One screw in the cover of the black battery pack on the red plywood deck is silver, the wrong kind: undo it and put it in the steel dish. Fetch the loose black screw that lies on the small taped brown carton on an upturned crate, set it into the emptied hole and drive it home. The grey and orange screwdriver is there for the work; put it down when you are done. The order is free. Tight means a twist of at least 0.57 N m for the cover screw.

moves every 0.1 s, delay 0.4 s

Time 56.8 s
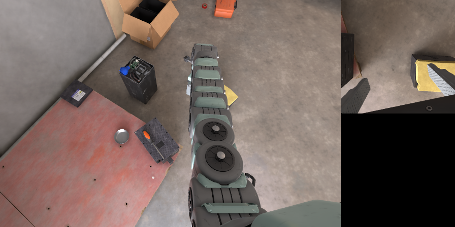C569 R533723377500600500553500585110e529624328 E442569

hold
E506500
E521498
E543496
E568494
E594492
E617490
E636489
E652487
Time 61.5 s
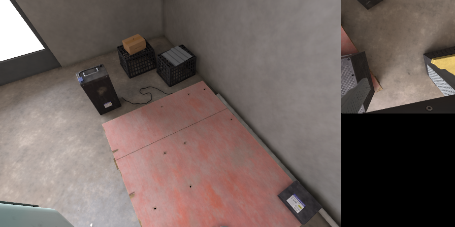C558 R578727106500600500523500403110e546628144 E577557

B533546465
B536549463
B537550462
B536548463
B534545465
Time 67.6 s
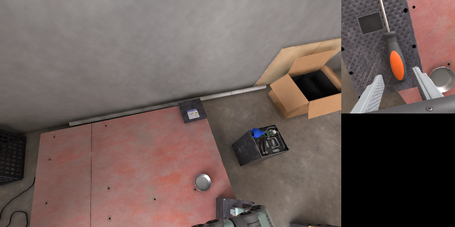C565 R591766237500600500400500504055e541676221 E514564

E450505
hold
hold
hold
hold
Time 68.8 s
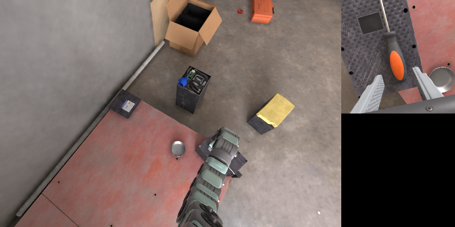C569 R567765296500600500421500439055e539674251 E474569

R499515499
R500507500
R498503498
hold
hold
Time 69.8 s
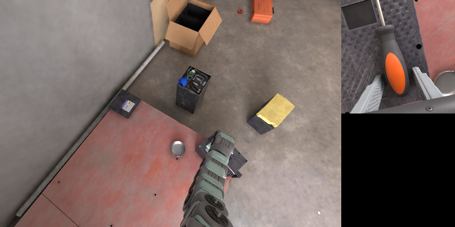C569 R566781297500600500421500439055e542676257 E474569

hold
R500501500500500500497
hold
R500501500500500500497
hold
R500501499500500500497
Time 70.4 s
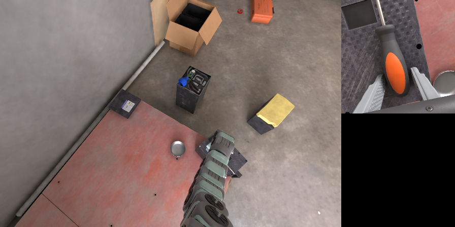C569 R566781297500600500421500439049e542676258 E474569

hold
R500501500500500500497
hold
R499501500500500500497
hold
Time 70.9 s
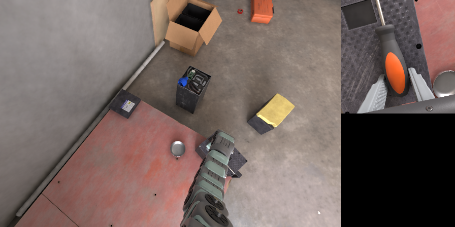C569 R566780297500600500421500439040e542676258 E474569

R499501499500500500497
hold
hold
hold
R500498500
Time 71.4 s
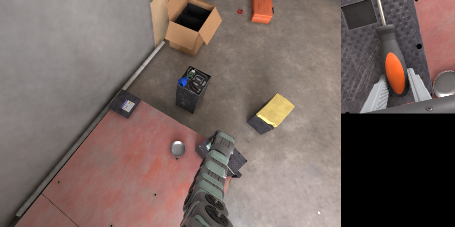C569 R566780297500600500421500439034e542676258 E474569

R499493500
R499481499501499500500
R497473498501497500500
R491474494501492501500
R483482490501486501500
R479490486501483502500
R477497484501482502500
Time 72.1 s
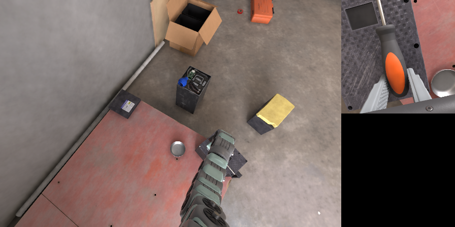C569 R565775297500600501422501438034e540676255 E474569

R479500485501482502500
R478500486502482502500
R477500486501482503500
R477500486501483503500
R478500486501483503500
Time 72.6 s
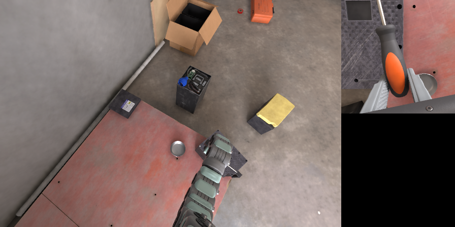C569 R555768290497600503441501419034e533677243 E474569

R477500484501482502500
R477500484500482502500
R477500485500483503500
R478500485500483503500
R477500484500482503500
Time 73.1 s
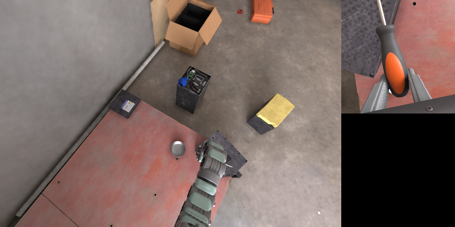C569 R543768282491600503470501404034e529679232 E474569

R477500484500482503500
R477500484499483503500
R478500484499483503500
R478500485499483503500
R478499485499482503500
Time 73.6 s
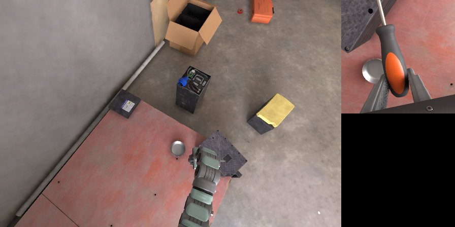C569 R531768274486599501503501400034e526679223 E474569

R477499485499482503500e501499492
R478499485499483503500
R478500483499483503500
R479501484498483503500
R482502485496484504500
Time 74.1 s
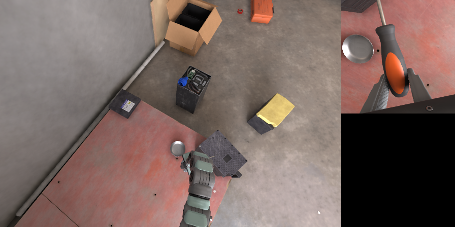C569 R519768265482598494536500407034e524679218 E474569

R493504495493489508500
R505507504491495512500
R513507513490499514500
R515504514490500513500
R515491515495500505500
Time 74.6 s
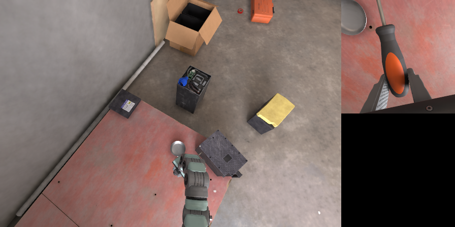C569 R508768257479596483562500422034e524679216 E474569

R517478515502500498500
R517473511505500494500
R520470513506501492500
R522468519506501492500e515484493
R525468522507500491500e527479497
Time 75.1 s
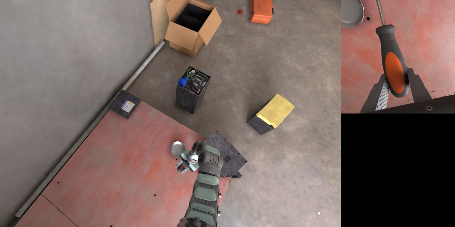C569 R515768263463588470564500423034e534679236 E474569

R529469523507500490500e532475500
R528472523507500491500e531473503
R529475524507500491500e529472506
R530477525507500491500e522475506
R529481524507500491500e514482505
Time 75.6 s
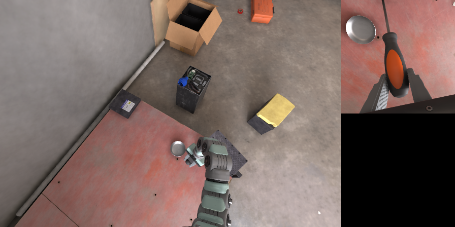C569 R526752271476595481564500423034e541671232 E474569

R527485524507500492500
R524489522507500493500
R522492518506500494500
R516495512504500495500
R511497509503500496500
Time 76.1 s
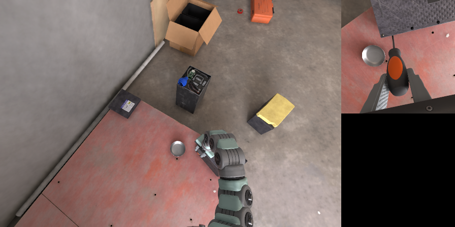C569 R541740284491599493564500423035e554659235 E474569

R505498505
R502499502
hold
hold
hold
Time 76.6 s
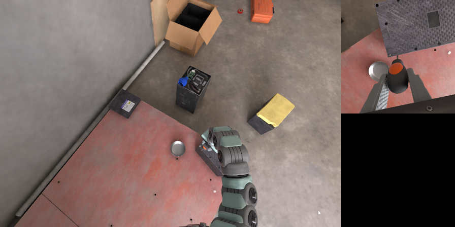C569 R550737291499600500564501423035e557656237 E474569

hold
R501499501
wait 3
R501486501501516499490e502494500
R501473501501532499490e509482501
R501472502500539500490e512478503
R500478502500541501500e509484506
R497486505500541501500e505489508
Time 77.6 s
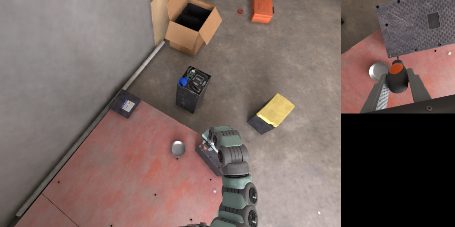C569 R550736291499600500564501423034e557655237 E474569

R496493508500541501500e500496510
R497496510500541500500e499497512
R497497510500541500500e498499511
R497498510500540500500e499498511
R497498510500538501500e499498510
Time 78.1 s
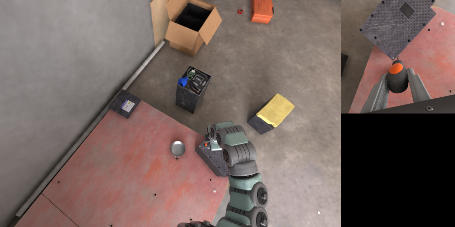C569 R550725293500600501501501400034e561647239 E474569

R499498507500524500500e499499506
hold
R500500499500501500500
hold
hold
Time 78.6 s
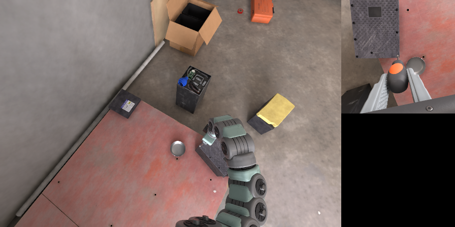C569 R548723298500600500433500426034e560646245 E474569

hold
R500509500
R500517501
R499517501
R499511501
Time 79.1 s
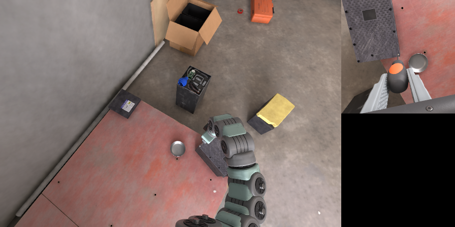C569 R548723299500600500427500431034e560646245 E474569

R500507500
R500504500
hold
R500500500
hold
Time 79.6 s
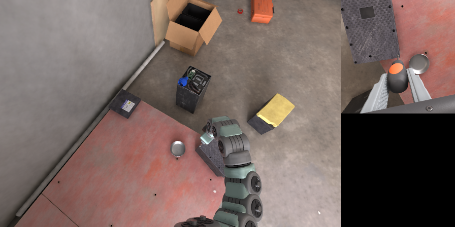C569 R548730299500600500427500431034e558650245 E474569

hold
R500500499
hold
R501501499
R501503500
R500504500
R499503500
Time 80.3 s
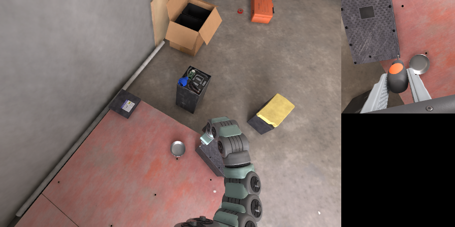C569 R548731299500600500427500431034e558650245 E474569

R500503500
R500504500
hold
hold
R500506499
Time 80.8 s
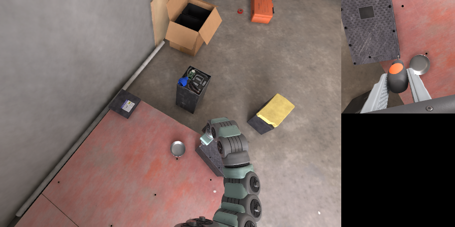C569 R548732299500600500427500431034e558651245 E474569

R500507499500497500500
R500507498501479500500
R499507497501458500500
R499507497501448500500e501499498
R499507498500445500500e500501499
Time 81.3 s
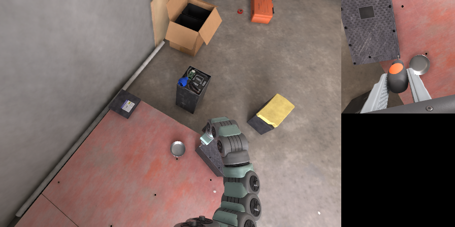C569 R548732299500600500427500431034e558651245 E474569

R499507498500444500500e499503499
R499507497501444500500e499503498
R499506497501444500500e499503497
R500506497501445500500e500502498
R500506498500445500500e499503498
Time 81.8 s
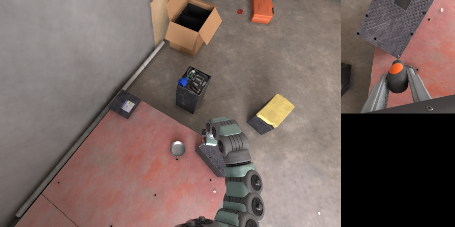C569 R548732299500600500497500400034e559649246 E474569

R500505498500445499500e498503499
R499505497501445499500e498503498
R500505497501445500500e500501498
R501505498500445500500e499503499
R500504499500446499500e499502499
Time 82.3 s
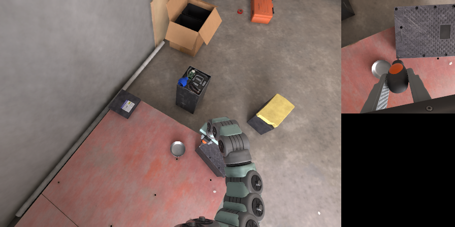C569 R549732299499600500577501436034e559649246 E474569

R499504498501446499500e498503498
R500504498501445500500e500501498
R501504499500445500500e499502499
R500504499500445499500e499502499
R500504498501446499500e499502498
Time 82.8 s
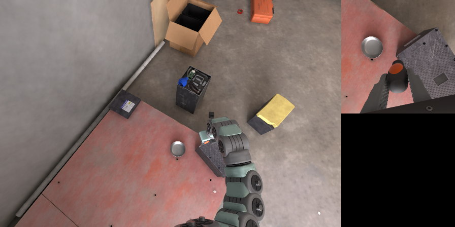C569 R548732299500600500592500538034e559649245 E474569

R500504498501446500500e500501498
R500504499500445500500e499502499
R500504499500445499500e499502500
R500504499501446500500e499503498
R500504499501446500500e501499498
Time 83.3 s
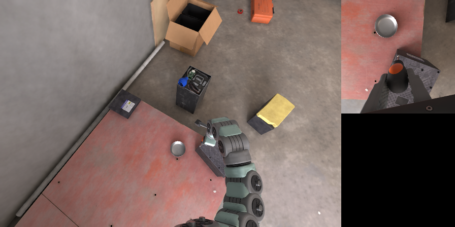C569 R548732299500600500528500596034e559649245 E474569

R499504499501445500500e500501499
R499504499501449500500e500502499
R499504499501467500500
hold
hold
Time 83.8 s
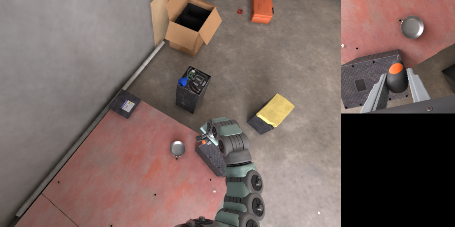C569 R549732299500600500428500569034e559649246 E474569

hold
R499499499500506500500
R499496499500515500500
R499495499500530500500
R500498500500544500500
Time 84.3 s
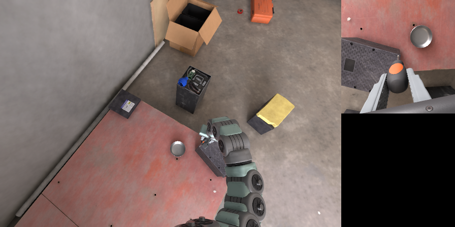C569 R549732299500600500407500537034e559648246 E474569

R501500500500551500500
R501500500500552500500e495507498
R501499500500552500500e497504499
R500500500500552500500e500500500
R500500500500552500500e501499500
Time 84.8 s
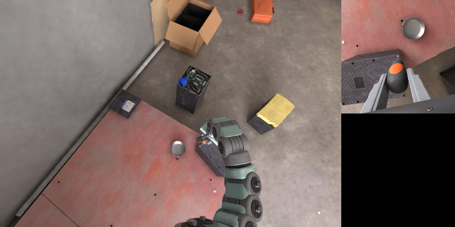C569 R548731299500600500438500578034e558650245 E474569

R500499500500551500500e500499501
R499499500500552501500e501499501
R499500500500552501500e500500500
R500500500500552500500e499501500
R500500500500552500500e499501500
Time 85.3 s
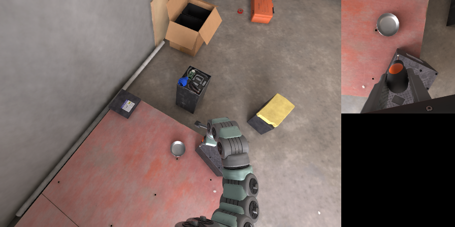C569 R549731298500600500529500596034e557652244 E474569

R500500500500552500500e501499501
R500500500500552501500e500501501
R499499500500552501500e500500501
R499499501500552500500e499500500
R500500501500552500500e499501501
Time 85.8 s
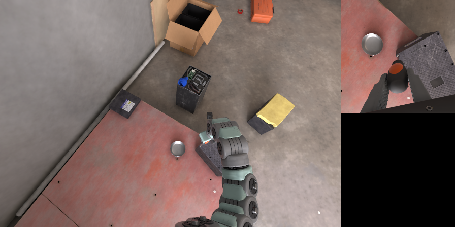C569 R548731298500600500595500530034e557652244 E474569

R500500500500552500500e500500500
R500500500500552500500e500500500
R500500501500552500500e501499500
R500500501500552500500e499502500
R500500501500552500500e499501500
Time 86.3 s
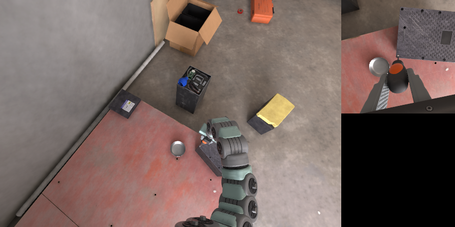C569 R548731298500600500579500438034e557653244 E474569

R500500501500552500500e499501499
R501500501500552500500e500500499
R500501500501552500500
R500501500501549500500e494508498
R499500500500531500500
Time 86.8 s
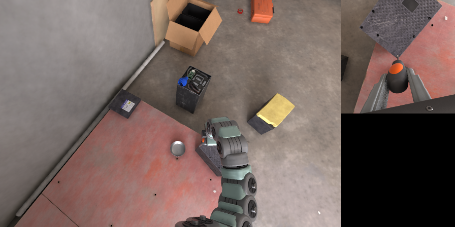C569 R548731299500600500494500400034e556653245 E474569

R501499501500511500500
hold
hold
hold
hold
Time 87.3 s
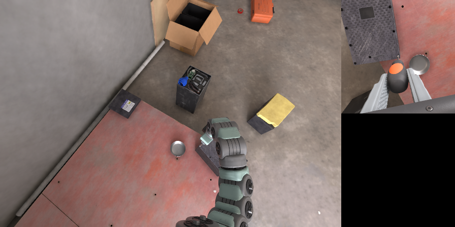C569 R548731299500600500427500431034e555655244 E474569

R499500500
R499501499
R499503500
R500504500
R500505500
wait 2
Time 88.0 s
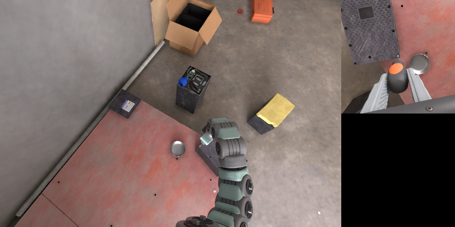C569 R548731299500600501427500432034e554655244 E474569

hold
R500501498
R500498498
R500498499500501500500
hold
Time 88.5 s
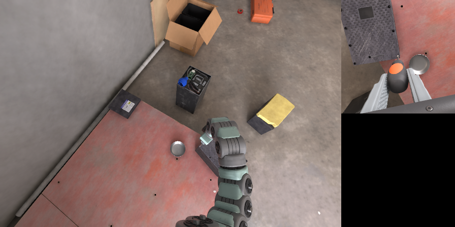C569 R548731299500600500427500432034e554655245 E474569

hold
R500500500
hold
hold
R501500501
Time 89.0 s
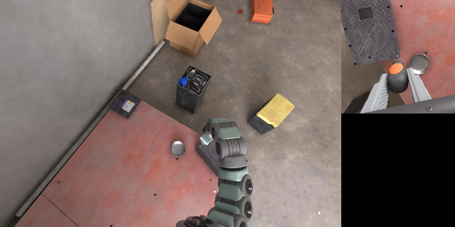C569 R548731299500600500426500433034e554655244 E474569

R501501502
R501503502
R500504501
hold
R500503499
hold
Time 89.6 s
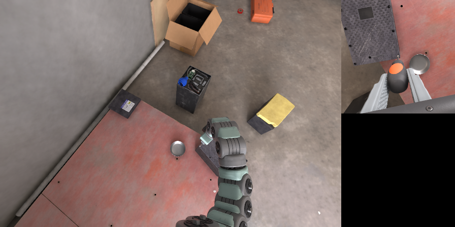C569 R548731299500600500426500433034e554655245 E474569

hold
R500503499501478500500
R500503499501456500500
R500503499500448500500
R500503499500447500500e509488502
R500503499500446500500
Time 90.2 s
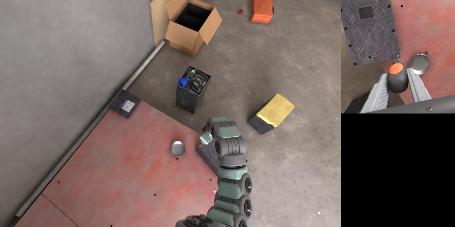C569 R548732299500600500429500430034e554656245 E474569

R500503498500446500500
R500503499500446499500e501497500
R500503499501446499500
R500503498501447500500e499503498
R500503499501447500500
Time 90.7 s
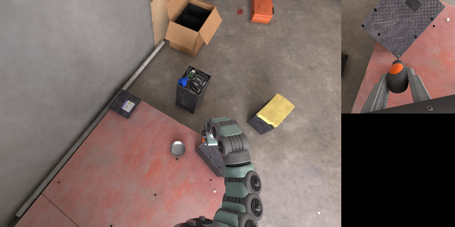C569 R548732299499600500516500401034e558650245 E474569

R500503499501446499500e498503498
R500503499501446499500
R501503499501446500500e499504497
R501503499501446500500
R500503499501446499500e499503498
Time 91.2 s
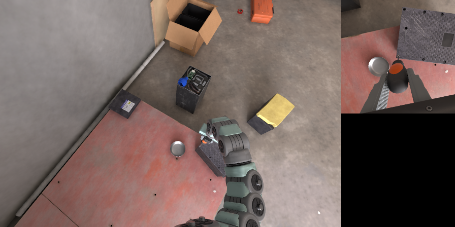C569 R548732299500600500591500458034e559649246 E474569

R500503499501446499500
R500503499501446499500e498503498
R501503499501446500500
R501503500501447500500e499503498
R500503500501447500500
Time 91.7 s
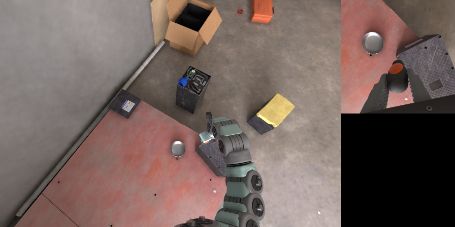C569 R548732299500600500585500553034e559649246 E474569

R499503499501446499500e498503498
R500503499501446499500
R500503500501446500500e499503497
R501503500501446500500
R500503500501446500500e498504497
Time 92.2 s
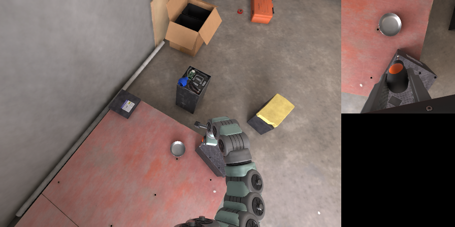C569 R549732299500600499504501600034e559649246 E474569

R500503500501450500500
R499503499501468500500
hold
hold
R499503500501499500500
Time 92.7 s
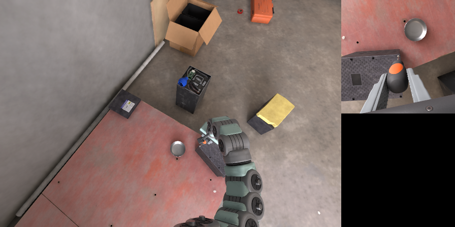C569 R549732299500600499419500559034e559649246 E474569

R499503500501500500500
R500499499501506500500
R500496499501515500500
R500496499501530500500
R501498500500544500500
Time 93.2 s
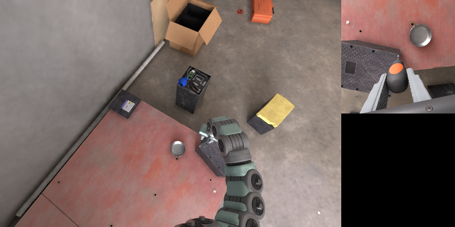C569 R549732299500600499409500543034e559649246 E474569

R500499500500550501500
R500500500500551501500e497506500
R500500499499552500500e499501501
R500500500499552500500e500499502
R500499501500551500500e501498501
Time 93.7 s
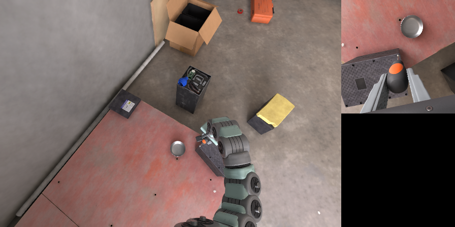C569 R548731299500600501442499582034e558650245 E474569

R500500500500551500500e500500500
R500500499500551501500e500501499
R499500500500551501500e499502499
R500499500500551500500e500499501
R500499500500552500500
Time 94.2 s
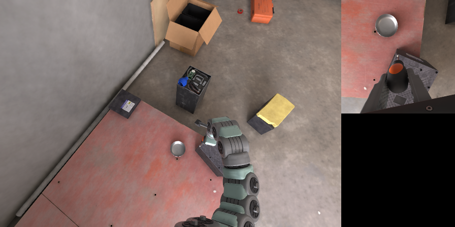C569 R549730299500600500534500594034e557651245 E474569

R500500500500552500500e500500500
R499500500500551501500e501500501
R500499501500551500500e501498501
R499499501500552500500e499500501
R499500501500552500500e500500501
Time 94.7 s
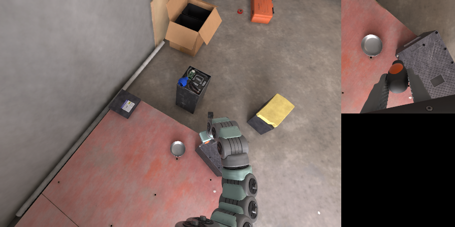C569 R548731298500600500596500526034e557652244 E474569

R499500501500551501500e501499500
R500500500500551501500e500501500
R500500500500552500500e501499500
R500500500500552500500
R501500501500551500500e500500500
